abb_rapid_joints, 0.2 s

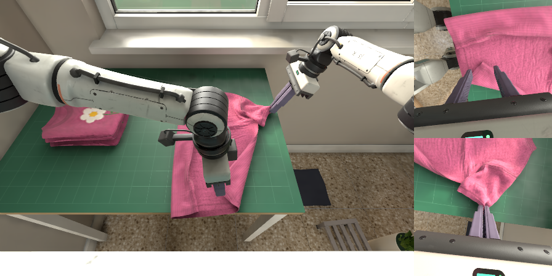R joints 76 24 -86 31 -75 77 -87, 626 -240 787, -1 34 -94, 100 1 0, 3. L joints 86 13 -102 108 82 -72 11, 340 -31 818, -1 -11 -99, 100 9 -2, 55. Torso joints 336. Base. Head 0 55. Camera 142 0 1294, 57 0 -82, 0 -100 0
T_ROB_R: MoveAbsJ [76.3,23.7,-86.3,31.4,-74.7,76.7,-87.0], vmax, fine, tool0;
T_ROB_R: g_MoveTo 3.1;
T_ROB_L: MoveAbsJ [86.2,13.2,-102.2,108.2,82.3,-72.2,11.3], vmax, fine, tool0;
T_ROB_L: g_MoveTo 55.1;
Set_torso [336.5];
Set_base [0.0,0.0,0.0];
Set_head [-0.1,55.1];

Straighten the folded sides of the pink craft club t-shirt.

T_ROB_R: MoveAbsJ [76.5,24.0,-86.3,31.9,-74.7,76.9,-86.7], vmax, fine, tool0;
T_ROB_R: g_MoveTo 5.4;
T_ROB_L: MoveAbsJ [87.2,11.2,-103.5,107.8,82.4,-72.2,9.4], vmax, fine, tool0;
T_ROB_L: g_MoveTo 58.1;
Set_torso [333.9];
Set_base [0.1,0.0,0.0];
